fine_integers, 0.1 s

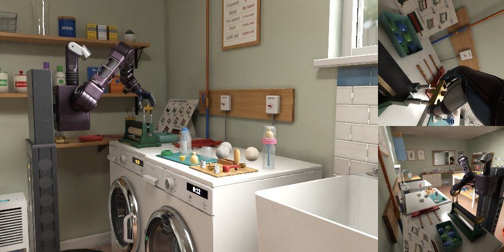R 462 17 1077, 0 -42 -91, 100 0 0, 57, tips 13 6 105, 17 75 106, 3 76 106, -11 71 103, -23 72 92. Base. Camera -333 -1822 1157, 50 86 -9, 86 -50 0
46214,1723,107667,19785,19837,-4404,5725,1278,573,10515,1733,7540,10575,317,7575,10561,-1055,7091,10252,-2335,7208,9175,0,0,0

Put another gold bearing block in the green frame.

46216,1711,105929,19780,19850,-4406,4236,1269,2160,10418,1688,6516,10586,326,7072,10530,-1042,7138,10250,-2349,7290,9144,2,-2,-1
